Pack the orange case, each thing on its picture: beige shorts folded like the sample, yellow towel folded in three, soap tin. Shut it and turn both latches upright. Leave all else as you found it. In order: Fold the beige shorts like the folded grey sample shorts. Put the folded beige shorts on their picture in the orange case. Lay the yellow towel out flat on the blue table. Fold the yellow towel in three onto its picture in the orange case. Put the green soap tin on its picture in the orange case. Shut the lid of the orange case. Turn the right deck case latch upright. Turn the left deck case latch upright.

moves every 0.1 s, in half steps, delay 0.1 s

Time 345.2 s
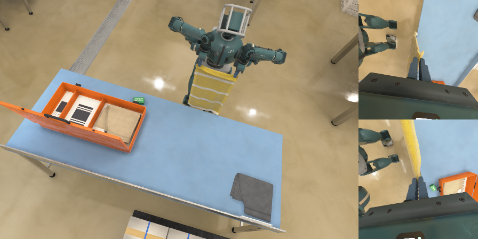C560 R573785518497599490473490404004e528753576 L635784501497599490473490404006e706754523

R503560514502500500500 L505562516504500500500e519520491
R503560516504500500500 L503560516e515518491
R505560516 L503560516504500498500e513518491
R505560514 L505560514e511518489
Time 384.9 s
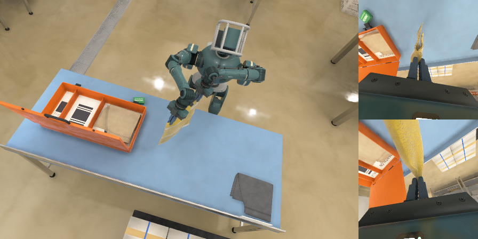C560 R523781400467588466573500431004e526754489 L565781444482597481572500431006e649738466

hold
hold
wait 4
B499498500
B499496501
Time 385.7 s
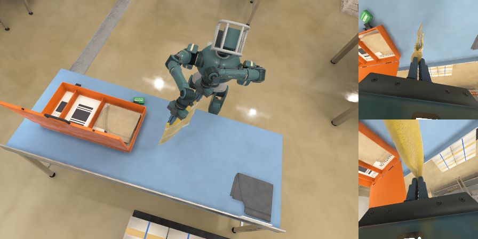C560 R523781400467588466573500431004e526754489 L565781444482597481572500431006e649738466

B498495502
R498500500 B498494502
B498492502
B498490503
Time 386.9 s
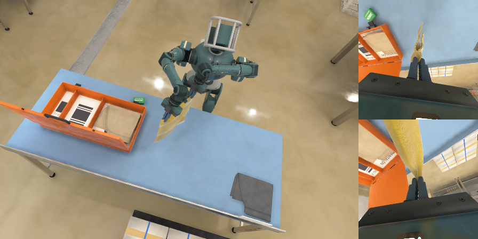C560 R514781405468588465574500433004e515754494 L555781450482597481574500433006e638738475

B494478507
B494476507
B493474507
B493473508
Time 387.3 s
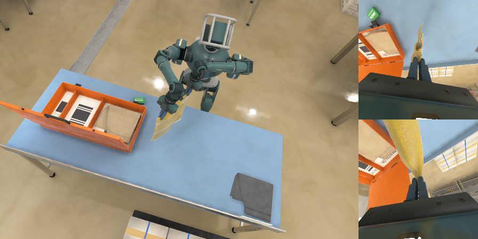C560 R509781408469588464576500435004e507754497 L548781454483597481575500434006e631738480

B493472508
B493471508
B492470509
B491469510
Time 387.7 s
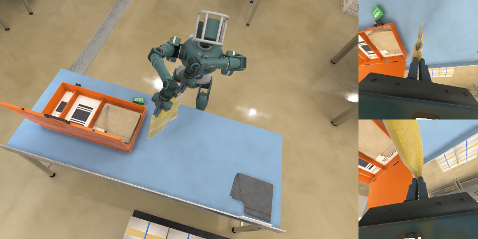C560 R501781412470588463577500437004e497754501 L540781458483597480577500436006e622738487

B491468509
B491467509
B491466510
B491465511
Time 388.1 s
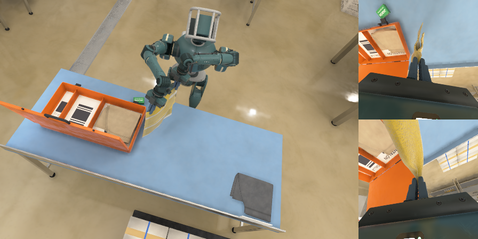C560 R492781416471588463579500439004e486754505 L530781464484597480579500438006e611738495

B491465510
B491464510
B490463511
B490462511
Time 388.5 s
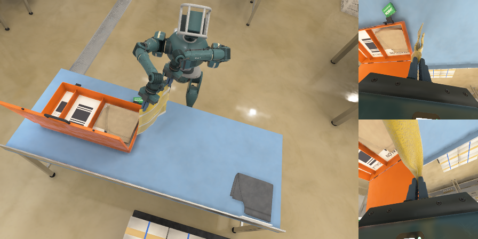C560 R483781420472588462581500441004e474754508 L518781469484597479581500441006e599738502

B490461511
B490461511
B490461512
B490460512
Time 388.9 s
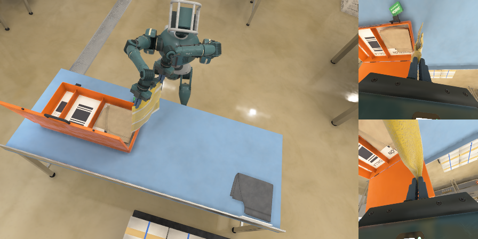C560 R472781424473588461583500444004e460754512 L506781474485597479583500444006e585738510

B489460512
B489459512
B489459512
B489459512
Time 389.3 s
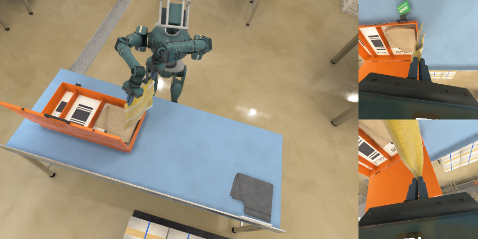C560 R461781428475588460585500447004e445754516 L493781479486597478585500447006e571738518

B489459512
B490459512
B490458512
B489458512
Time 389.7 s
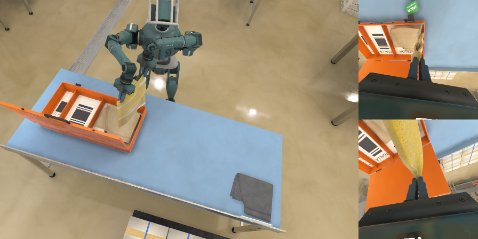C560 R449781432476588459587500450004e430754519 L479781484487597478587500450006e555738526

B489459512
B489460512
B489459512
B489459512
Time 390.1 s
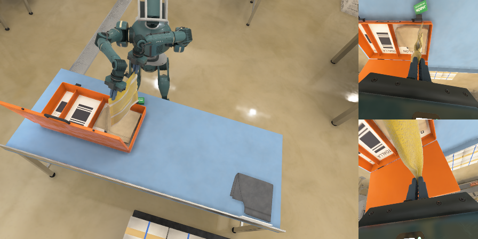C560 R437781435478588458589500454004e415754521 L465781489487597477588500453006e540738533

B490460511
B490461511
B490461511
B490461512
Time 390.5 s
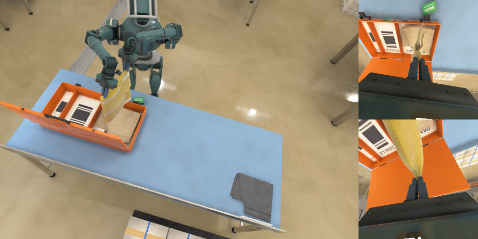C560 R425781438479588457590500457004e400754523 L452781492488597477590500456006e525738539

B490462511
B490463511
B490463511
L502500500500500500495 B491464511
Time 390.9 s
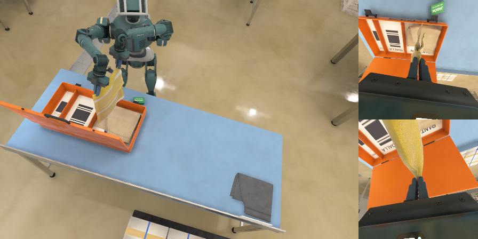C560 R414781440481588457592500460004e386754525 L438781495489597476591500459006e510738545

B491465510
B491466509
B491466510
B491467510
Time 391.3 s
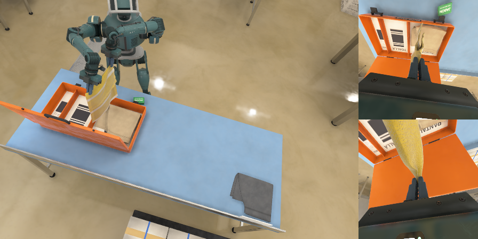C560 R403781441482588456593500463004e373754525 L426781498490597476592500462004e496738550

B492469509
B492470509
B492471508
B492472508
